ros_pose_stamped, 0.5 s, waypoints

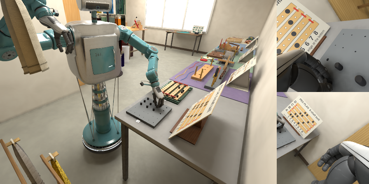R 356 -330 432, 0 0 -100, 95 30 0, 33, tips 15 23 124, 24 71 125, 6 70 125. L 577 135 20, 0 0 -100, -99 16 0, 7, tips 15 -35 124, 24 -57 125, 7 -57 126. Base. Camera 1042 -542 595, -60 62 -50, 70 71 4
right_pose: {position: {x: 0.3565, y: -0.3299, z: 0.4323}, orientation: {x: 0.593, y: 0.805, z: 0.001, w: 0.000}}
right_gripper: {position: 0.0328}
right_thumb: {thumb_x: 0.0147, thumb_y: 0.0228, thumb_z: 0.1244}
right_index: {index_x: 0.0238, index_y: 0.0707, index_z: 0.1251}
right_middle: {middle_x: 0.0061, middle_y: 0.0705, middle_z: 0.1252}
left_pose: {position: {x: 0.5767, y: 0.1355, z: 0.0202}, orientation: {x: 0.648, y: -0.761, z: -0.001, w: 0.001}}
left_gripper: {position: 0.0074}
left_thumb: {thumb_x: 0.0152, thumb_y: -0.0348, thumb_z: 0.1244}
left_index: {index_x: 0.0238, index_y: -0.0572, index_z: 0.1255}
left_middle: {middle_x: 0.0069, middle_y: -0.0572, middle_z: 0.1259}
base: {forward: 0.0000, left: 0.0000, turn_left: 0.000}

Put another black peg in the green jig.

right_pose: {position: {x: 0.3563, y: -0.3299, z: 0.4325}, orientation: {x: 0.593, y: 0.805, z: 0.001, w: 0.001}}
right_gripper: {position: 0.0327}
right_thumb: {thumb_x: 0.0148, thumb_y: 0.0225, thumb_z: 0.1245}
left_pose: {position: {x: 0.5745, y: 0.1613, z: 0.0688}, orientation: {x: 0.648, y: -0.761, z: -0.001, w: 0.001}}
left_gripper: {position: 0.0000}
left_thumb: {thumb_x: 0.0159, thumb_y: -0.0434, thumb_z: 0.1221}
left_index: {index_x: 0.0228, index_y: -0.0523, index_z: 0.1235}
left_middle: {middle_x: 0.0062, middle_y: -0.0524, middle_z: 0.1240}
base: {forward: 0.0001, left: 0.0003, turn_left: 0.000}
